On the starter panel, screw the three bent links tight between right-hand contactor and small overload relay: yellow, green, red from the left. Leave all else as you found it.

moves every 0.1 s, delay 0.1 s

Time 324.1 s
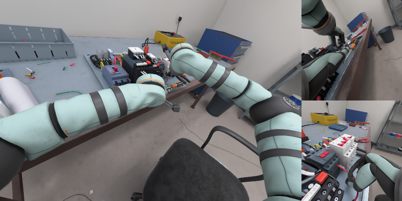C541 R540567370464583542581507558000t514532591i516543592m506538553e598537296 L533580336525594523479528406025t547413563i522379581m503371586e459551257 E472515

hold
Rt502514492i504485488
Rt500505498i501494497
Rt500499500i500501500
Rt500498500
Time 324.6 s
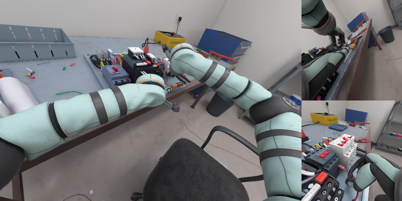C541 R540567370464583542581507558000t514532591i516543592m506538553e598537296 L533580336525594523479528406025t547413563i522379581m503371586e459551257 E472515

Rt500498500i500502500
Rt500497500i499503500
Rt500494500i499508500m500499504
Rt500496500m500499506
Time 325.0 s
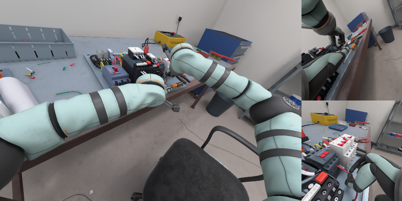C541 R540567370464583542581507558001t514529591i515547592m506537554e598537296 L533580336525594523479528406025t547413563i522379581m503371586e459551257 E472515

Rt500498500m500499506
Rm500500505
R500497498m500500504
R501493496
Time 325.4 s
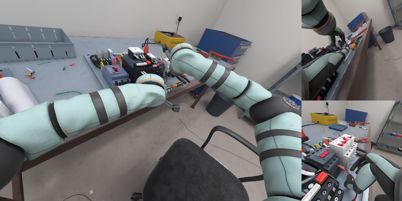C541 R540567370464583542581507558005t514527591i515552592m506537561e598537296 L533580336525594523479528406025t547413563i522379581m503371586e459551257 E472515

R504489493
R510484488
R514481484500497499500
R516483487500488495500
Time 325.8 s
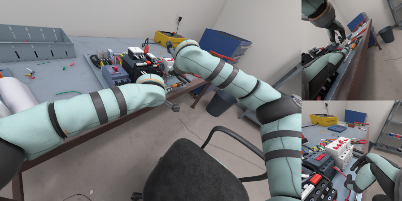C541 R543562365463583541580506559005t514527591i515552592m506537562e603534292 L533580336525594523479528406025t547413563i522379581m503371586e459550257 E472515

R517487494499478490500i500500499
R516490499499473488500
R514491502499472488500
R514491503499471488500
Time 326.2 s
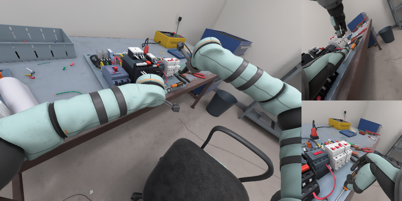C541 R550558364465590526554496584005t514527591i515552591m506537562e611532286 L533580336525594523479528406025t547413563i522379581m503371586e459551257 E472515

R514492502499471487500
R513493502500471487500
R512493503500471488500
R511496504499471488500
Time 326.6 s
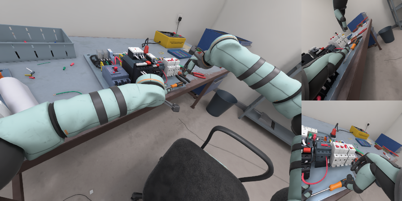C541 R556556366474596512511491599005t514527591i515552591m506537562e615531282 L533580336525594523479528406025t547413563i522379581m503371586e459551257 E472515

R510499504499471487500e495501505
R508503505500471487500e492502508
R507505505500471488500
R506508506499471488500
